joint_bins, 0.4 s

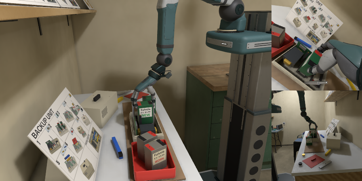R joints -6 58 118 -34 12, 539 74 155, 0 13 -99, 100 -6 -1, 64, tips 15 7 125, 21 86 125, 5 86 126. Torso joints 952. Camera 785 1007 587, -20 -92 -35, -97 23 -5

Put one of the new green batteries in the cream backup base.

128 134 124 126 128 130 128 128 128 128 128 128 128 128 128 128
